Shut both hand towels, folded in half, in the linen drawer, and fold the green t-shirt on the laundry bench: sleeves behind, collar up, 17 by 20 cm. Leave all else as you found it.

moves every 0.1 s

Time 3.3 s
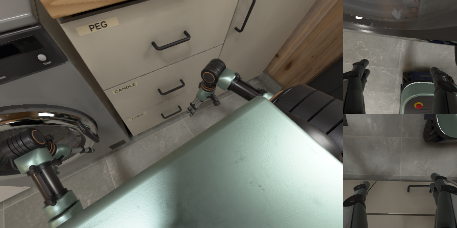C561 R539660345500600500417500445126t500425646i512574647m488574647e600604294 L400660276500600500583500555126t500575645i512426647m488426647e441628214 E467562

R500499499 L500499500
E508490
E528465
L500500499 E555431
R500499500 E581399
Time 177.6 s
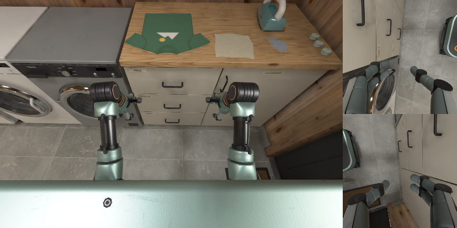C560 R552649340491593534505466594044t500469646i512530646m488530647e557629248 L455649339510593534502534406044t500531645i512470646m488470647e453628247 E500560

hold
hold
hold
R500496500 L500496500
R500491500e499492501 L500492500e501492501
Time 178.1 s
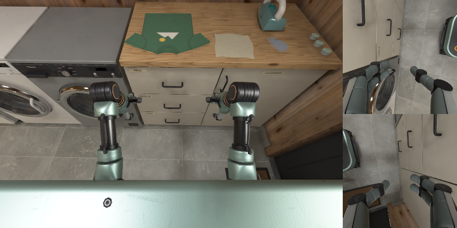C560 R552649340491593534505466594044t500469646i512530646m488530647e557629248 L455649339510593534502534406044t500531645i512470646m488470647e453628248 E500560

R500485499e499485501 L501485499e500485500
R499480499e499480500 L500480498e500480500
R500475499e499479502 L500475498e500479502
R500471499e500478504 L500472499e500478504
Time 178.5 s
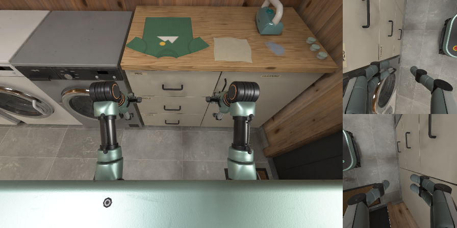C560 R552648340491593535505466594044t500469646i512530646m488530647e557629249 L455648339510593534502534406044t500531645i512470646m488470647e454628248 E500560

R500475499e500479503 L500475500e500479503
R500478499e500479501 L500477500e500479502
R500478499e500478501 L500477499e500478501
R500479499e500478500 L500479499e500478500
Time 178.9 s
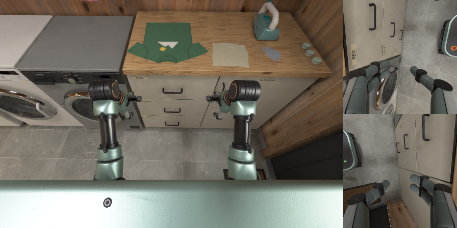C560 R552647340491593534505466594044t500469646i512530646m488530647e557629249 L455647339510593534502534406044t500531645i512470646m488470647e454628248 E500560

R500478499e500478501 L500478499e500478500
R500477499e500478501 L500478499e500478501
R500477499e500478501 L500477499e500478501
R500477499e500478501 L500477499e500478501
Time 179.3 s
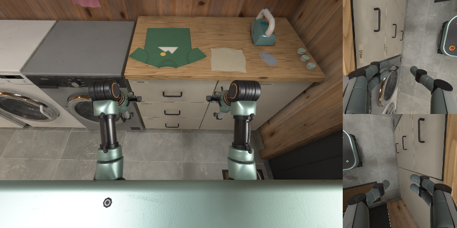C560 R552647340491593534505466594044t500469646i512530646m488530647e557627249 L455647339510593534502534406044t500531645i512470646m488470647e454627248 E500560

R500478499e500479501 L500478499e500479501
R500478499e500478501 L500478499e500479501
R500478499e500478501 L500478499e499479501
R500479499e500479501 L500479499e499479500
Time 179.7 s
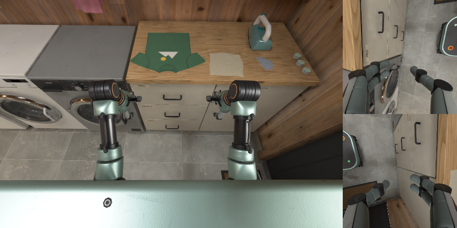C560 R552647340491593534505466594044t500469646i512530646m488530647e557629249 L455647339510593534502534406044t500531645i512470646m488470647e454628248 E500560

R500478499e500478501 L500478499e499478501
R500479499e500478500 L500479499e499479500
R500482499e500479499 L500482499e499479499
R500487499e500482498 L500487499e499483498
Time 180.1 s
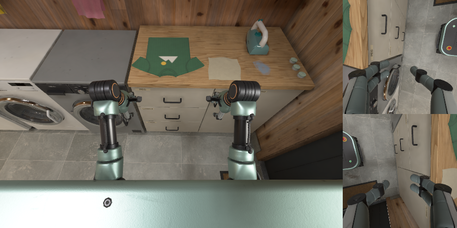C560 R552648340491593534505466594044t500469646i512530646m488530647e557629248 L455648339510593534502534406044t500531645i512470646m488470647e454628248 E500560

hold
hold
hold
hold
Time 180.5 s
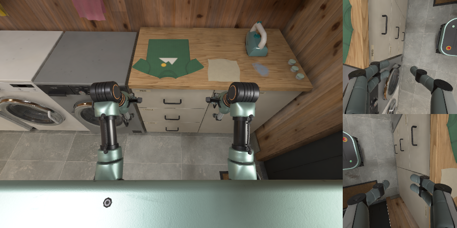C560 R552649340491593534505466594044t500469646i512530646m488530647e557629248 L455649339510593534502534406044t500531645i512470646m488470647e454628247 E500560

hold
E500499
E500485
E500461
E500441
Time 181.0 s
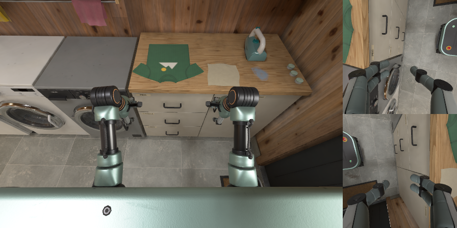C557 R552650339491593534505466594044t500469646i512530646m488530647e557630247 L455650339510593534502534406044t500531645i512470646m488470647e454629247 E500557

E500440
E500458
hold
hold
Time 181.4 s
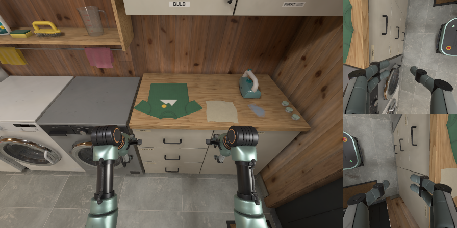C545 R552654336491593534505466594044t500469646i512530646m488530647e557634245 L455655336510593534502534406044t500531645i512470646m488470647e454634244 E500545

hold
hold
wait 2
R500497499 L500497499
R500492499e499492501 L500492499e499493501
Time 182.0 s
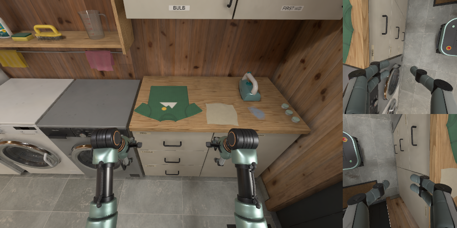C545 R552655336491593534505466594044t500469646i512530646m488530647e557635245 L455655336510593534502534406044t500531645i512470646m488470647e454634244 E500545

R500484499e499484501 L500484499e499484500
R499478499e499478501 L499478499e499478500
R499478499e500478501 L499478498e499478500
R500482499e500481501 L500482498e500482500
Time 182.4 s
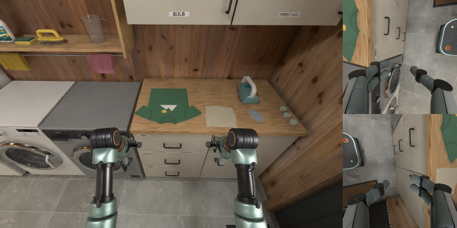C545 R552654336491593534505466594044t500469646i512530646m488530647e557633245 L455655336510593534502534406044t500531645i512470646m488470647e453633244 E500545

R500489499e500489501 L500490499e500489500
hold
hold
hold
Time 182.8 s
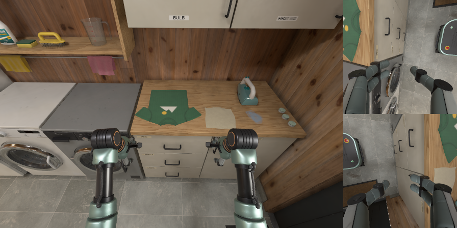C545 R552655336491594534505466594044t500469646i512530646m488530647e557635245 L455655336510594534502534406044t500531645i512470646m488470647e453634244 E500545

L500498499
E500501
E500514
E500534
E500550
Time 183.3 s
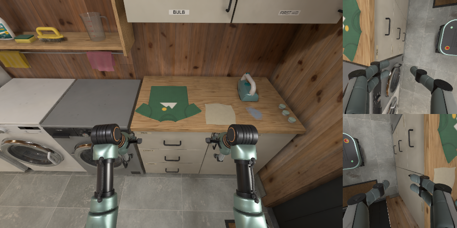C548 R552653337491593534505466594044t500469646i512530646m488530647e557634245 L455654336510593534502534406044t500531645i512470646m488470647e453633244 E500548

E500547
hold
hold
hold
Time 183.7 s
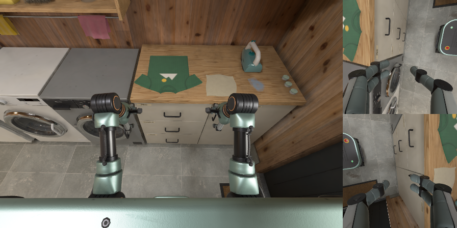C556 R552650339491593534505466594044t500469646i512530646m488530647e557630247 L455650338510593534502534406044t500531645i512470646m488470647e454629246 E500556

hold
hold
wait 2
B502500500
B508501500
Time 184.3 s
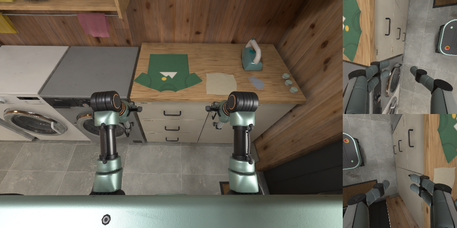C557 R552650339491593534505466594044t500469646i512530646m488530647e557630247 L455650339510593534502534406044t500531645i512470646m488470647e453629247 E500557

B517502499
B527503499
B535503499
R500501503 B543504499
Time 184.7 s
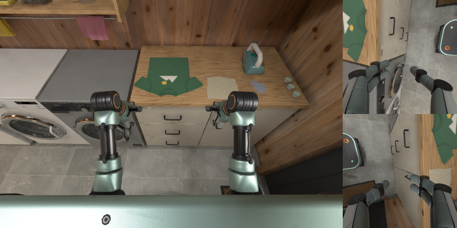C557 R552650340491593535505466594044t500469646i512530646m488530647e557630246 L455650339510593534502534406044t500531645i512470646m488470647e454629245 E500557

B550505499
B556506499
B562506498
B564506498
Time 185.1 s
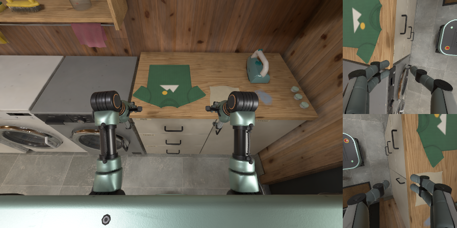C557 R552650339491593534505466594044t500469646i512530646m488530647e557630248 L455650339510593534502534406044t500531645i512470646m488470647e453629247 E500557

B567506498
B567507498
B568507498
B567506498
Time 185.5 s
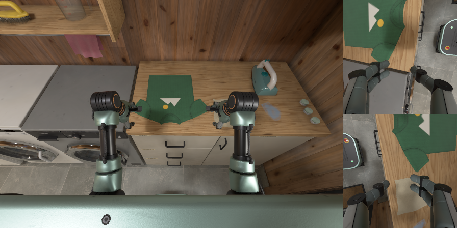C557 R552650339491593534505466594044t500469646i512530646m488530647e557630244 L455650338510593534502534406044t500531645i512470646m488470647e454629243 E500557

B563506498
B561506498
B554505498
B548504499
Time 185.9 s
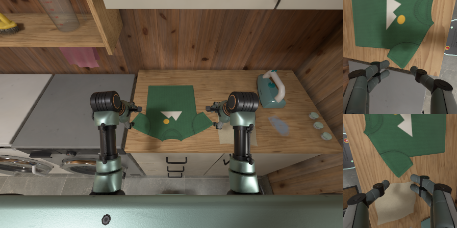C557 R552650338491594534505466594044t500469646i512530646m488530647e557630246 L455650338510594534502534406044t500531645i512470646m488470647e454629245 E500557

B541504499
B534504499
B525503499
B515502500
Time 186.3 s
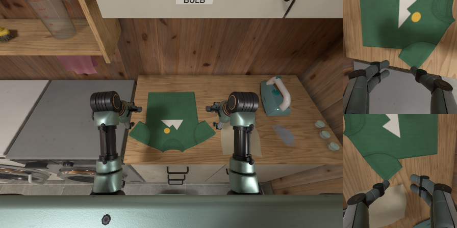C557 R552650338491594534505466594044t500469646i512530646m488530647e557630245 L455650337510594534502534406044t500531645i512470646m488470647e454629244 E500557

B506501500
hold
hold
hold
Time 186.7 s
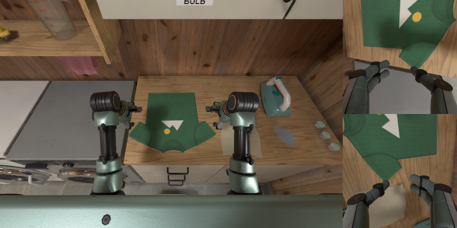C557 R552650339491593535505466594044t500469646i512530646m488530647e557630247 L455650338510593534502534406044t500531645i512470646m488470647e454629247 E500557

hold
hold
hold
hold
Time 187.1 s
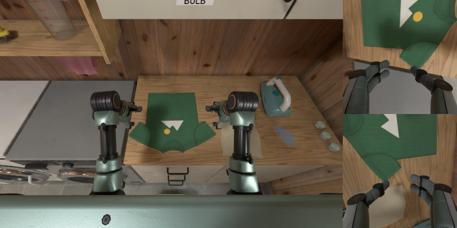C557 R552650339491593534505466594044t500469646i512530646m488530647e557630247 L455650338510594534502534406044t500531645i512470646m488470647e454629246 E500557

hold
hold
hold
R497504507497499500500t500498500i500502500m500502500 L501504507497500500500t500502500i500498500m500498500
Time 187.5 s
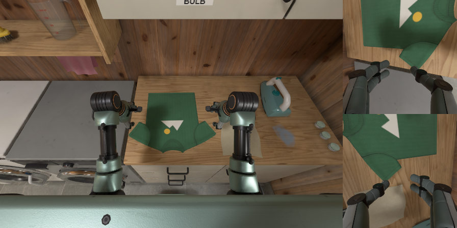C557 R552650339491594534505466594044t500469646i512530646m488530647e557630247 L455650339510594534502534406044t500531645i512470646m488470647e453629247 E500557

R494509515494499500500 L503509514494500500500
R491514520492499500500 L505514520492500500500
R489516521491498499500 L506516521491500500500
R488518520490498499500 L507518520490501500500
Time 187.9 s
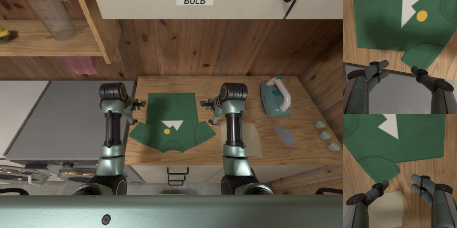C557 R549656347491597522503478598047t500467646i512532646m488532647e554627257 L457657346510597522502522402047t500533645i512468646m488468647e453627256 E500557

R487519519490498499500 L508519518489501500500
R486520517490498500500 L510520516489500500500
R485521516490498499500 L512521515490500501500
R485522514492499498500 L513522512493500502500
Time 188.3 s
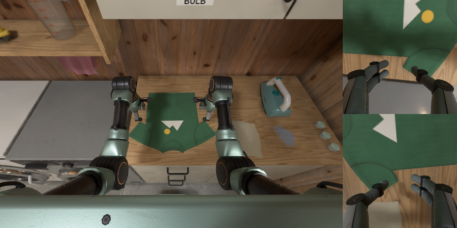C557 R543666354492599507500493600047t500467646i512532646m488532647e551622270 L461666353510599506501506400047t500533645i512468646m488468647e453621269 E500557

R484523512495499497500 L514522510496500504500
R484522508497500496500 L515521507497500504500
R484521506498500495500 L515520505498501504500
R485519505498500496500 L514519504498501504500
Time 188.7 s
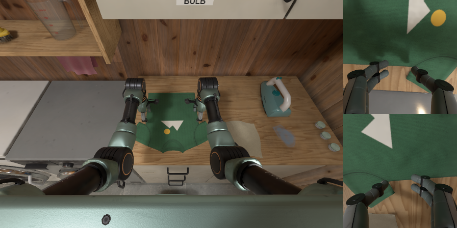C557 R536675358498600502499498600047t500467646i512532646m488532647e546617277 L467675356504600502501502400047t500533645i512468646m488468647e457617275 E500557

R487517503498500497500 L512516503498500503500
R492509501 L507509501
hold
hold
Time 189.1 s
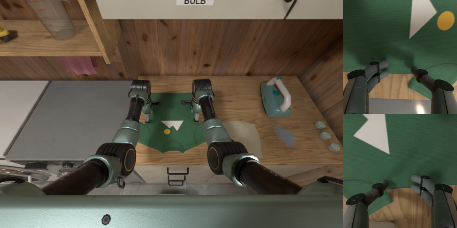C557 R533679358500600500499500600047t500467646i512532646m488532647e544614279 L470679357502600500501500400047t500533645i512468646m488468647e459615277 E500557

hold
hold
hold
R501500500 L500499500500500501500
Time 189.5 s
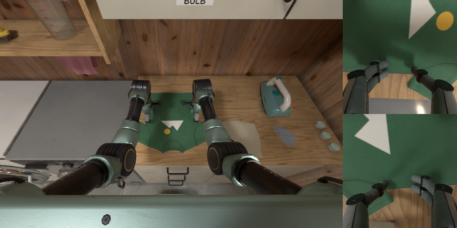C557 R533679358500600500499500600047t500467646i512532646m488532647e544614279 L470679357502600500501500400047t500533645i512468646m488468647e459615278 E500557

R501499500500500499500 L499498501500500502500
L500498500500500502500
hold
hold
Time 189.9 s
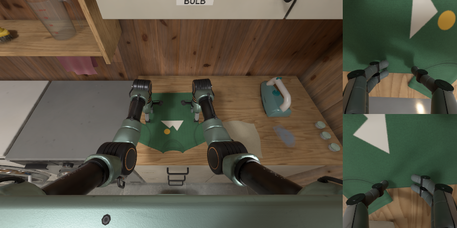C557 R534679359501600500499500600047t500467646i512532646m488532647e544614279 L470679357500600500501500400047t500533645i512468646m488468647e460614278 E500557

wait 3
L499499498
R500499498
hold
hold
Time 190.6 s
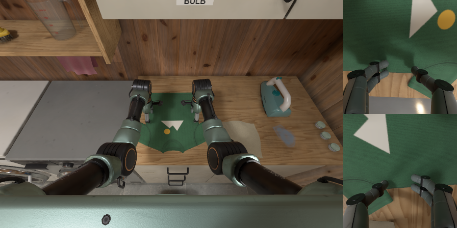C557 R534679358501600500499500600047t500467646i512532646m488532647e544614279 L469679357500600500501500400047t500533645i512468646m488468647e460614278 E500557

hold
hold
R500501499 L500500499
R500502499 L500502499
R500502499 L500502499
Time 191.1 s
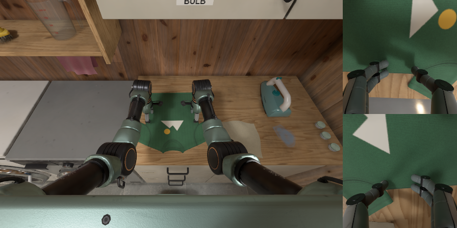C557 R534680358501600500499500600047t500467646i512532646m488532647e544614279 L469680357500600500501500400047t500533645i512468646m488468647e460614278 E500557

R500501499 L500502499
R500501499 L500502499
R500502499 L500502498
R500502499 L500501498
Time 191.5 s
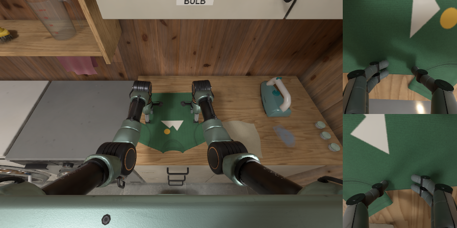C557 R534681359501600500499500600047t500467646i512532646m488532647e544614279 L469681357500600500501500400047t500533645i512468646m488468647e460614278 E500557

R500502498 L500502498
R500501498 L500502499
R500502498 L500502499
Ri500500501
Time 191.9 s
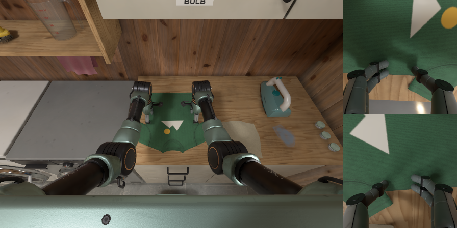C557 R534681359501600500499500600047t500467645i512532646m488532647e544614280 L469681357500600500501500400047t500533645i512468646m488468646e460614279 E500557

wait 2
Rt500505500i500495500m500495500 Lt500495500i500505500m500505500
hold
Ri500495500m500495500
Rt500505500i500495500m500495500 L500502498t500495500i500504500m500505500
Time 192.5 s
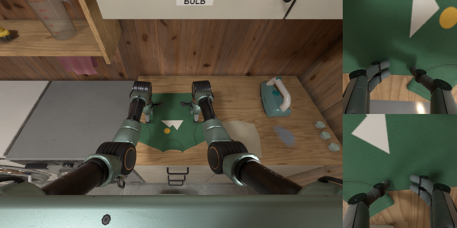C557 R533681359500600501499499600041t500470645i512529647m488529647e544614280 L469681358500600500501500400041t500530645i512471646m488472646e460614279 E500557

Rt500505500i500495500m500495500 Lt500495500i500504500m500505500
Rt500505500i500495500m500495500 Lt500495500i500504500
Rt500505500i500495500m500495500 Lt500495500i500504500m500505500
Rt500505500i500495500m500495500 Lt500495500i500504500m500505500
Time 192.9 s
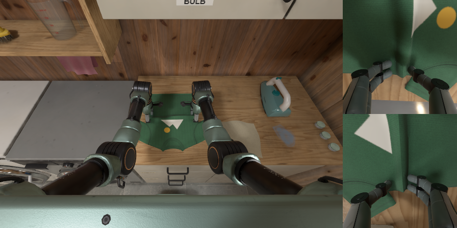C557 R533681359500600500499500600030t500476645i512524646m488523647e544614280 L469681358500600500501500400031t500525645i512476646m488476646e460614279 E500557

R501502499t500505500i500495500m500495500 Lt500495500i500504500
Rt500505500i500496500m500495500 Lt500495500i500504500m500505500
Rt500505500i500496500m500495500 Lt500496500i500504500m500504500
Rt500505500i500496500m500495500 Lt500496500m500504500
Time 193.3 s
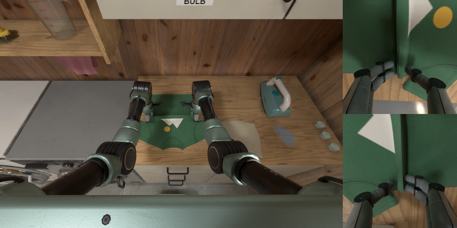C557 R534681359500600500499500600020t500481645i512519646m488518647e544614280 L469681358500600500501500400021t500519645i512480646m488481646e460614279 E500557

Rt500505500i500496500m500495500 Lt500496500i500504500m500504500
Rt500504500i500496500m500495500 Lt500496500m500504500
Rt500504500i500496500m500495500 Lt500496500i500503500m500504500
Rt500504500i500496500m500495500 Lt500496500i500503500m500504500
